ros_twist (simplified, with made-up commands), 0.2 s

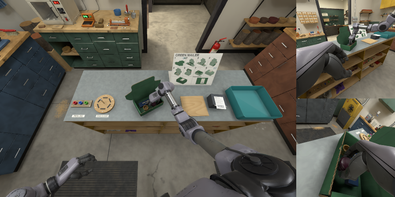R 517 -236 40, 0 6 -100, 13 99 6, 43, tips 15 16 124, 23 73 126, 5 75 125, -12 43 55, -28 40 51. L 289 271 204, -24 -55 -80, -75 63 -21, 32, tips 15 -23 124, 23 -70 125, 5 -70 125, -11 -40 66, -27 -37 59. Base. Camera 217 -29 838, 41 -21 -89, -46 -89 0

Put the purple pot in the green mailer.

right_twist: {linear: {x: -0.007, y: -0.002, z: -0.065}, angular: {x: 0.00, y: 0.00, z: 0.00}}
right_gripper: {position: 0.028}
right_thumb: {thumb_x: 0.000, thumb_y: 0.000, thumb_z: 0.000}
right_index: {index_x: 0.000, index_y: 0.000, index_z: 0.000}
right_middle: {middle_x: 0.000, middle_y: 0.000, middle_z: 0.000}
right_ring: {ring_x: 0.000, ring_y: 0.000, ring_z: 0.000}
right_little: {little_x: 0.000, little_y: 0.000, little_z: 0.000}
left_twist: {linear: {x: 0.000, y: 0.000, z: 0.000}, angular: {x: 0.00, y: 0.00, z: 0.00}}
left_gripper: {position: 0.032}
left_thumb: {thumb_x: 0.000, thumb_y: 0.000, thumb_z: 0.000}
left_index: {index_x: 0.000, index_y: 0.000, index_z: 0.000}
left_middle: {middle_x: 0.000, middle_y: 0.000, middle_z: 0.000}
left_ring: {ring_x: 0.000, ring_y: 0.000, ring_z: 0.000}
left_little: {little_x: 0.000, little_y: 0.000, little_z: 0.000}
cmd_vel: {linear: {x: 0.000, y: 0.000}, angular: {z: 0.00}}
